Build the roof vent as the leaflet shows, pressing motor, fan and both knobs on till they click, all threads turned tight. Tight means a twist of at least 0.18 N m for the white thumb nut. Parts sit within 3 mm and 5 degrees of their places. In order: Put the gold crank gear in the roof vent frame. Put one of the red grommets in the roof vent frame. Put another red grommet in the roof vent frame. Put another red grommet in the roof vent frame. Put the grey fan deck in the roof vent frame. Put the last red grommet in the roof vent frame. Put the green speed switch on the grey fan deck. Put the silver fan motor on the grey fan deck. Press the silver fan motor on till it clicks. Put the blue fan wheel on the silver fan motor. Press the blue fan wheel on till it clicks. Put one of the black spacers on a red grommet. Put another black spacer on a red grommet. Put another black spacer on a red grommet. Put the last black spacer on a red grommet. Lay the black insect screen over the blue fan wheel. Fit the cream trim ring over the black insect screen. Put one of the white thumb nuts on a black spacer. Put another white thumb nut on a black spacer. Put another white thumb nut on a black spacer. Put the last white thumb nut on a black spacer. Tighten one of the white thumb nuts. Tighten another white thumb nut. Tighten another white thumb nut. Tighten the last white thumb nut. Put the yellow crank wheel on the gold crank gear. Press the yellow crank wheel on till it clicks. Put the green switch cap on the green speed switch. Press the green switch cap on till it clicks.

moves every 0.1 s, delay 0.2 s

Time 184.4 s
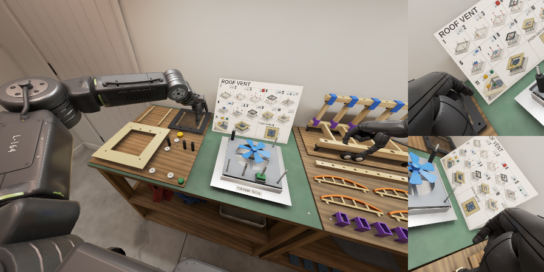C543 R617579323499600500466500594024t513514605i513565606m505537562r492533556l482532550e626547229 L496584371519598495462503408057t513507604i513412604m505464563r492466556l482467550e413538313

L465532498498500498500t500489500i500512500
L456540498497500497500t500488500i500513500
L452545497497501497500t500487500i500513500
L454545497497501497500t500496500i500506500e472520482
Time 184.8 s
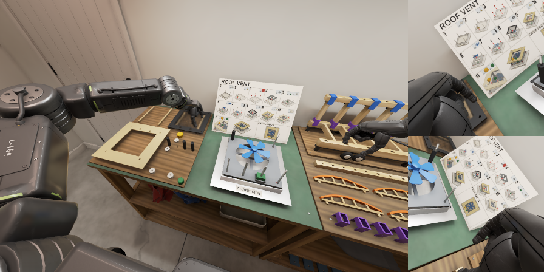C543 R617579323499600500466500594024t513514605i513565606m505537562r492533556l482532550e626547229 L491590371521598494462502408037t513494605i513426605m505464563r492466556l482467550e408541311

L460543497t500496500i500504500m500500499r500500499
L472537498t500502500m500499500r499500500
L484531498499500499500t500497500i500504500
L493520499t500496500m500500501
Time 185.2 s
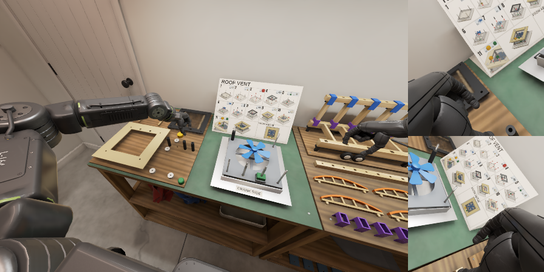C543 R617580323499600500466500594024t513514605i513565606m505537562r492533556l482532550e626547229 L476605370524597491461501408021t513484605i513437605m505464562r492466555l482467550e398550305

Lt500494499i500505499m500500499l501500500
Lt500498500i500501500m500501500r501500500
Lt500497499i500503499m501500500
Lt501492499i501507499m500500499r500500498l500499498
